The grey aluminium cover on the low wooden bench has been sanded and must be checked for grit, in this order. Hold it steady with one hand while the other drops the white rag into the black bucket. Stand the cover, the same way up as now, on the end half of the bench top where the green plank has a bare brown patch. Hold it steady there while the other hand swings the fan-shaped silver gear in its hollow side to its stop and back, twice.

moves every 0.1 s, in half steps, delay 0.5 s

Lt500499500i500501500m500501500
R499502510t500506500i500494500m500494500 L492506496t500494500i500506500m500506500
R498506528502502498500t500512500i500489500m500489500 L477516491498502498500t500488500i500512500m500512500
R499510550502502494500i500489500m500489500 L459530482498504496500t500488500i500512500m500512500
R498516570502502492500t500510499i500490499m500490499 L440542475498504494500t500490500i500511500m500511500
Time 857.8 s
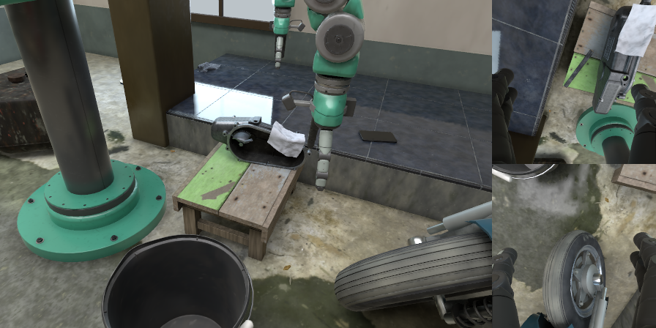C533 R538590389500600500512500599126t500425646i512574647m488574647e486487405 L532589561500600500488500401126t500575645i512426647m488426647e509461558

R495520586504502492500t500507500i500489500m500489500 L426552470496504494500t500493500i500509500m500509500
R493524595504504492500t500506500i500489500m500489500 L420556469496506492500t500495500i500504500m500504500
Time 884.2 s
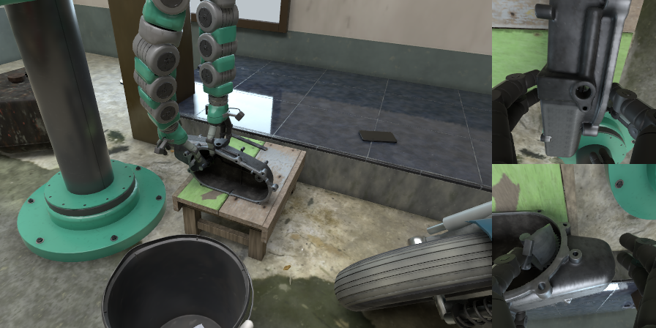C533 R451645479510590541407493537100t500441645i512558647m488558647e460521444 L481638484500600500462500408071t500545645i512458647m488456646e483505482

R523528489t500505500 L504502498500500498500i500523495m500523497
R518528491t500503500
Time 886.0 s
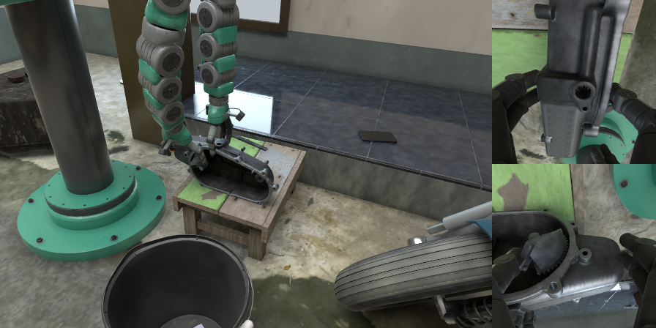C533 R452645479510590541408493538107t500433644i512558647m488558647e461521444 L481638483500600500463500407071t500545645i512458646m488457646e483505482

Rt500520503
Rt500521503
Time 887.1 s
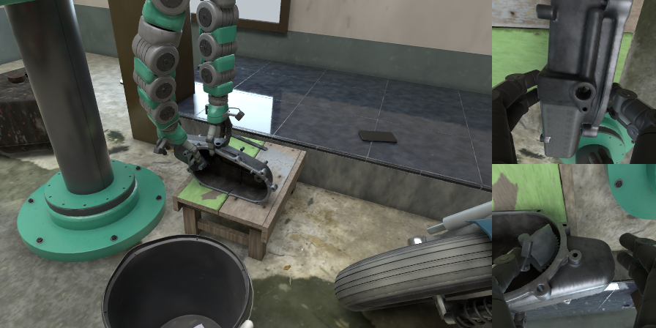C533 R451645480511590542407494537101t500439645i512558647m488558647e460521444 L481638484499600500462500407071t500545645i512458646m488457646e483505483

R525528487t500505501
R520528491t500502501 L504500496500498498500
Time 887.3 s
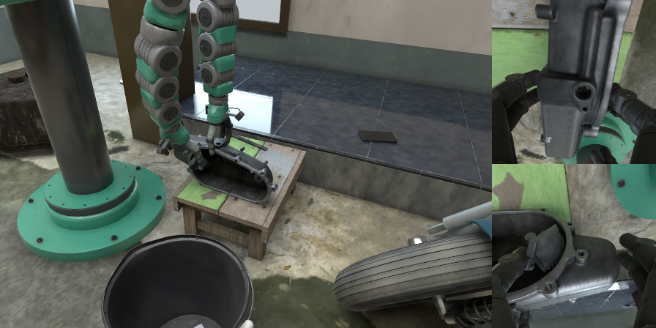C533 R454645478510590541407493537096t500445646i512558647m488558647e461521442 L481638484499600500462500408071t500545645i512458646m488457646e483505483

R510524495t500500501 L504500498500498498500
R504516496t500499500 L504500498
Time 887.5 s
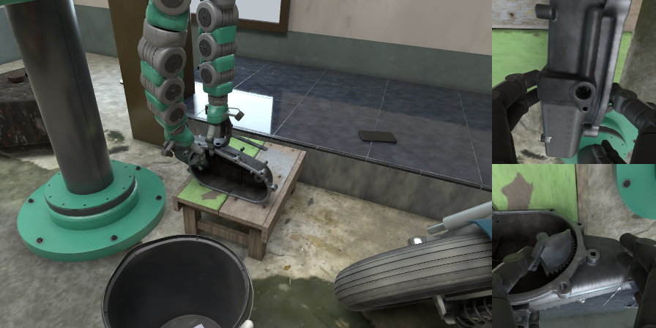C533 R457647477510590542407493537091t500450646i512558647m488558647e462522438 L481638484500600500460500408071t500545645i512458646m488457646e483505483

R497510482t500496500
R488504467t500495499
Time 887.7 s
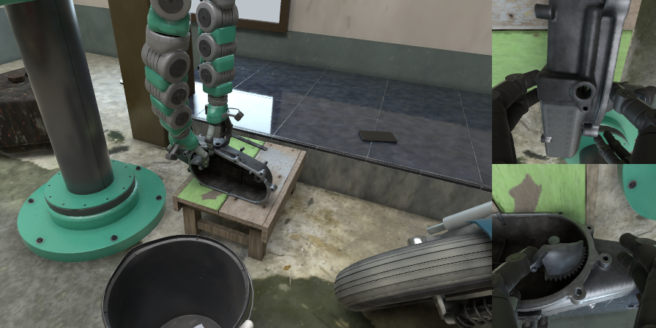C533 R461649475511590542407494537089t500452646i512558647m488558647e462525435 L481638484499600500459500409071t500545645i512458646m488457646e483505483

R481490455t500493499 L500500500
R479476447t500493499
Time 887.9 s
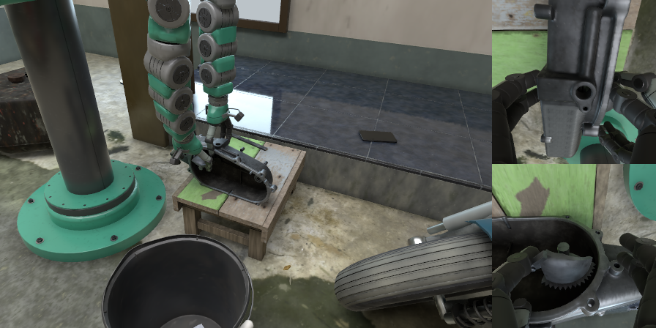C533 R462652474511590542407494537090t500451646i512558647m488558647e462528433 L481638484500600500459500409071t500545645i512459646m488457646e483505482

R477466443
R473462445
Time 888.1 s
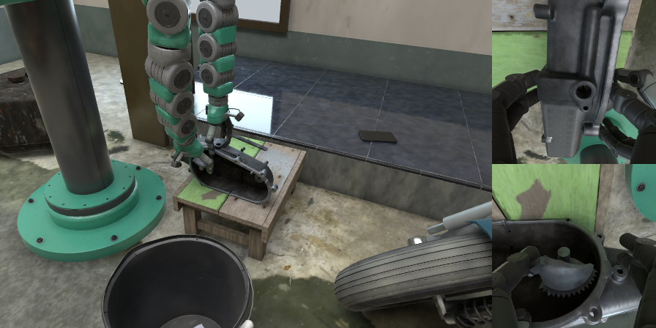C533 R463653474511590542407494537091t500450647i512558647m488558647e461529432 L481638484500600500459500409071t500545645i512459646m488457646e483505482

R481468457
R488478469
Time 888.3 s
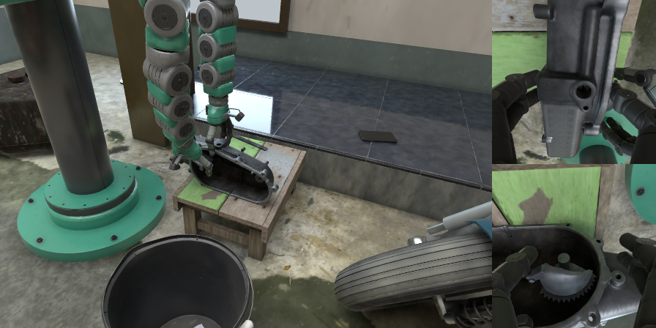C533 R461653470511590542407494537094t500447646i512558647m488558647e461528428 L481638483500600500459500409071t500545645i512458646m488457646e482505482

R489490485
hold
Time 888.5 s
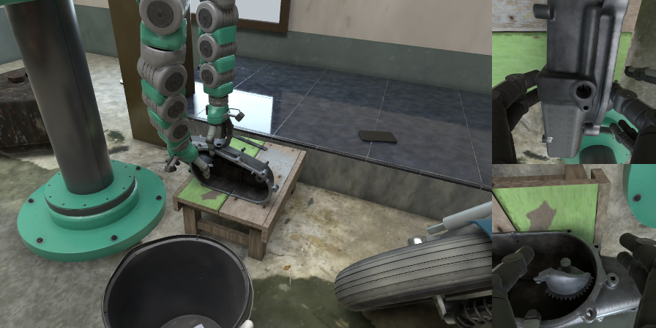C533 R459650463511590541407495537098t500443646i512558647m488558647e461524423 L481638483500600500459500409071t500545645i512458646m488457646e483505482

hold
hold
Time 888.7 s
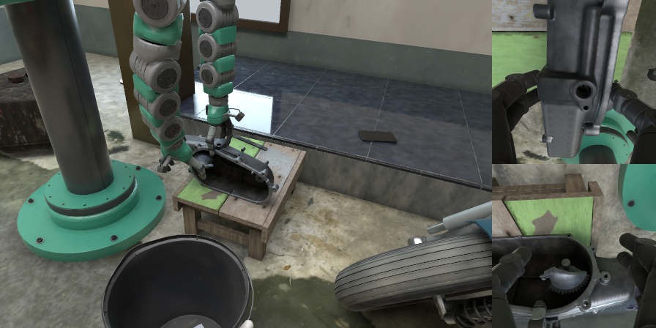C533 R456646458511590541407495537099t500441646i512558647m488558647e460521419 L481638483500600500459500409071t500545645i512458646m488457646e483505482

L500504500t500478498i500517498m500517499
Lt500492500i500506500m500506500
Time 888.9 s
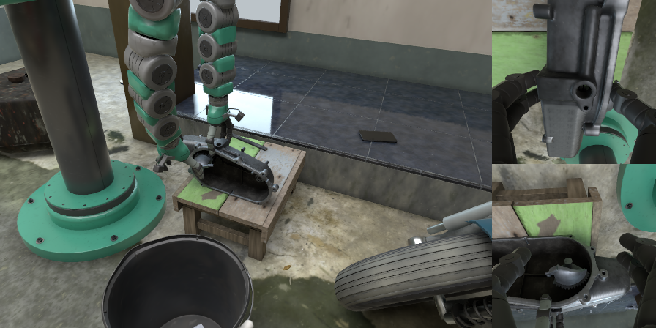C533 R455644455511590541407495537100t500441646i512558647m488558647e460519417 L481638483500600500459500409071t500545645i512458646m488457646e483505482

L500500500t500501500i500499500m500499500
Lt500501500i500498500
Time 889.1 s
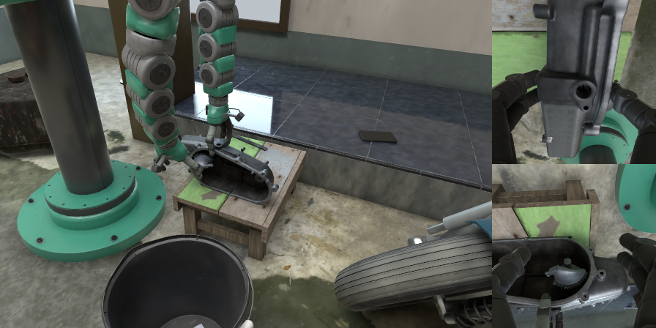C533 R455644455511590541407494537100t500441646i512558647m488558647e460519417 L481638483500600500459500409071t500545645i512458646m488457646e483505482

L500500502t500501500i500498500m500497500
L500496502i500497500m500497500
L500484500t500503500i500493500m500494500
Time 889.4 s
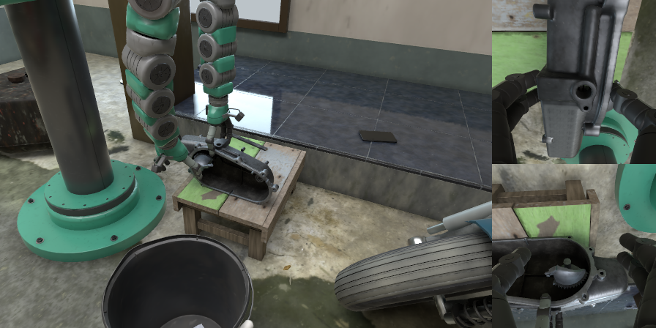C533 R455644455511590541407494537100t500441646i512558647m488558647e460519417 L481638483500600500460500409071t500546645i512459646m488457646e483505482

L500468498t500509500i500489500m500490500
L500452498t500510500i500490500
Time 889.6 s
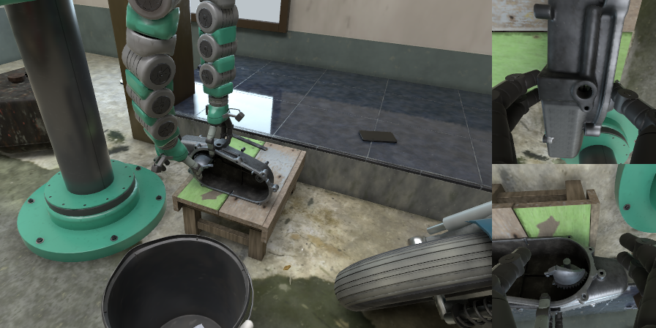C533 R455644455511590541407494537100t500441646i512558647m488558647e460519417 L481638483500600500460500409074t500548645i512458646m488457646e482505482

L500442500t500505500
L502440504t500499500
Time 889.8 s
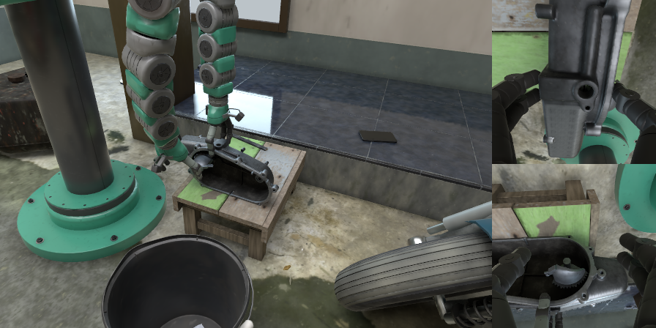C533 R455644455511590541407494537100t500441646i512558647m488558647e460519417 L481638483500600500460500409076t500550645i512457646m488456646e483505482

R500500500 L500442500t500498500
L500456500
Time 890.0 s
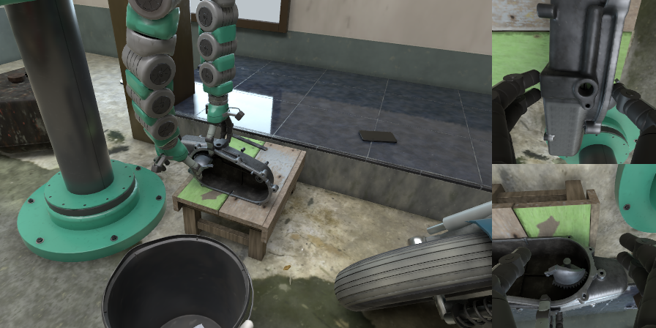C533 R455644455511590541407494537100t500441646i512558647m488558647e460520417 L481636483500600500459500409081t500551645i512453646m488453646e483501483

L502470500
L500486500
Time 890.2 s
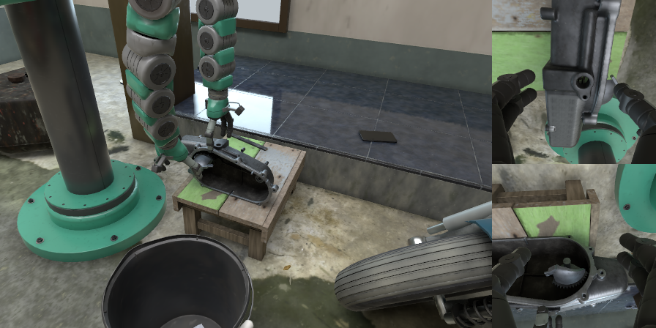C533 R455644455511590541407494537100t500441646i512558647m488558647e460520417 L481630483500600500459500409094t500558645i512447646m488446646e483495482

hold
hold
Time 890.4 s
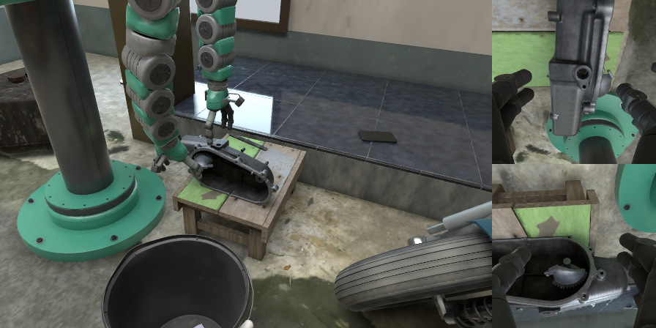C533 R455644455511590541407494537100t500441646i512558647m488558647e460520417 L481623483500600500460500409094t500557645i512445646m488445646e483489482

L500500502
hold
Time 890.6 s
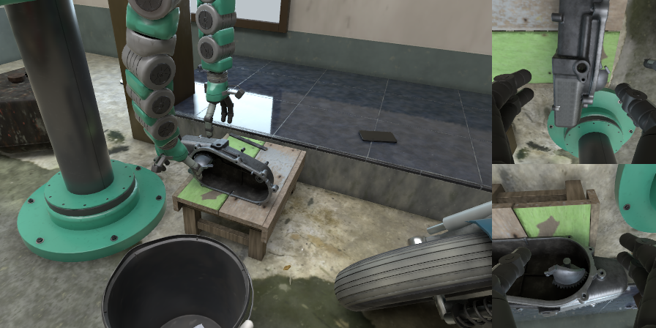C533 R455644455511590541407494537100t500441646i512558647m488558647e460520417 L481619483500600500460500409094t500556645i512445646m488445646e483485482

hold
L498500500
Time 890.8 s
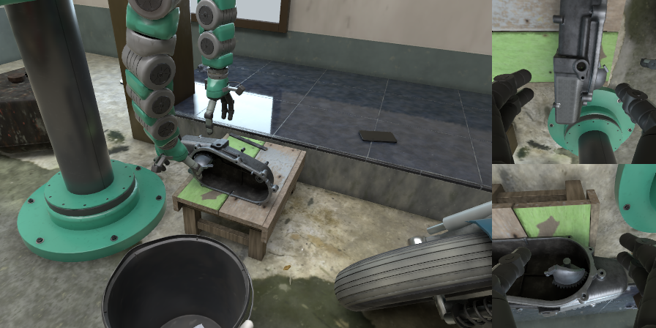C533 R455644455511590541407494537100t500441646i512558647m488558647e460519417 L481617483500600500460500409094t500556645i512445646m488445646e483485482

hold
L500498500
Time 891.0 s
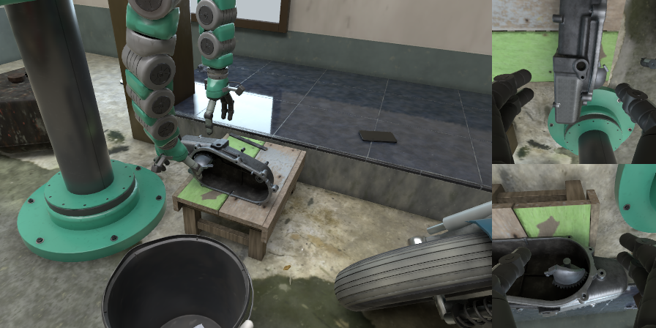C533 R455644455511590541407494537100t500441646i512558647m488558647e460519417 L481617483500600500460500409094t500556645i512445646m488445646e483485482

hold
L500500500
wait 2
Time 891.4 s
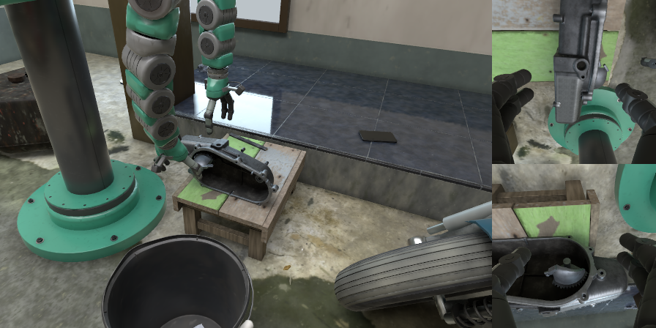C533 R455644455511590541407494537100t500441646i512558647m488558647e460519417 L481617483500600500459500409094t500556645i512445646m488445646e483484482

hold
hold
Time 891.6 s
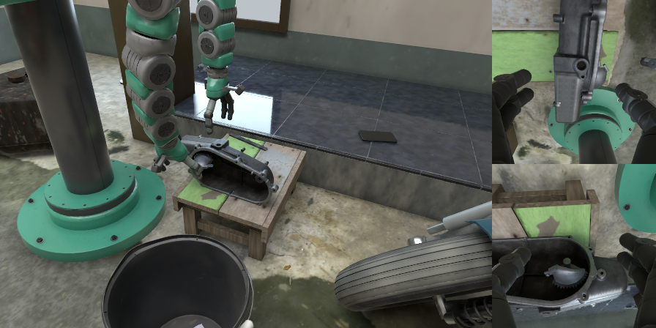C533 R455644455511590541407494537100t500441646i512558647m488558647e460519417 L481617483500600500459500409094t500556645i512445646m488445646e483484482

hold
hold
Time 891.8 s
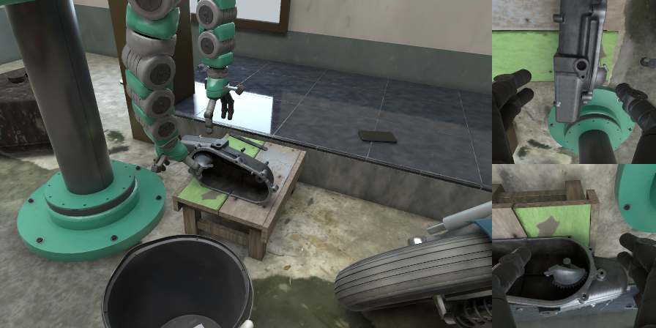C533 R455644455511590541407494537100t500441646i512558647m488558647e460519417 L481617483500600500459500409094t500556645i512445646m488445646e483484482

hold
hold
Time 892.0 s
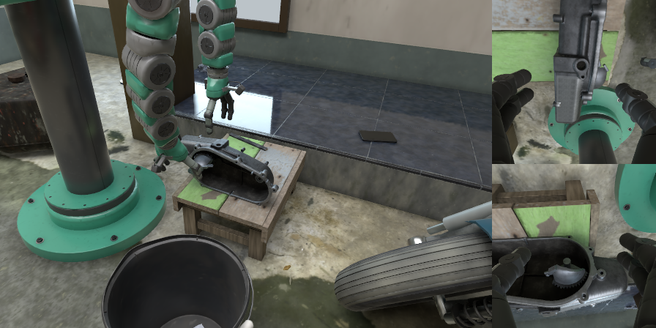C533 R455644455511590541407494537100t500441646i512558647m488558647e460519417 L481617483500600500459500409094t500556645i512445646m488445646e483484482

hold
hold
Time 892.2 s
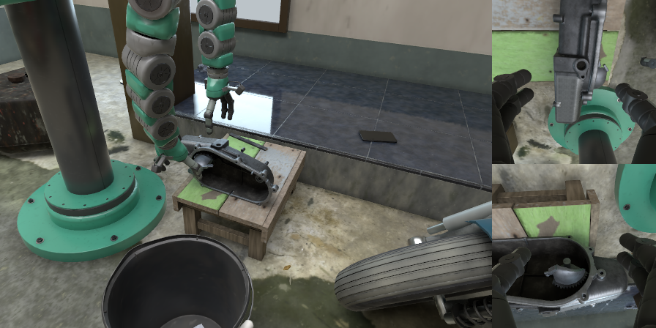C533 R455644455511590541407494537100t500441646i512558647m488558647e460519417 L481617483500600500459500409094t500556645i512445646m488445646e483484482

hold
hold
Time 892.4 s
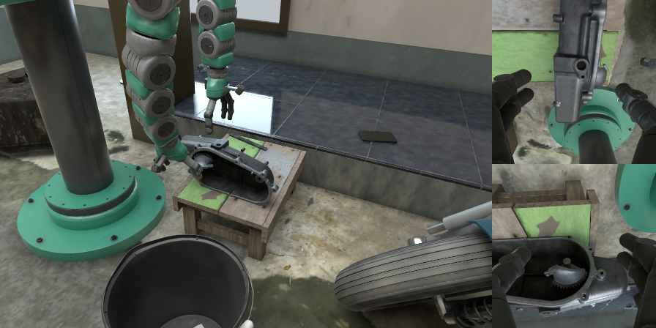C533 R455644455511590541407494537100t500441646i512558647m488558647e460519417 L481617483500600500459500409094t500556645i512445646m488445646e483484482

done
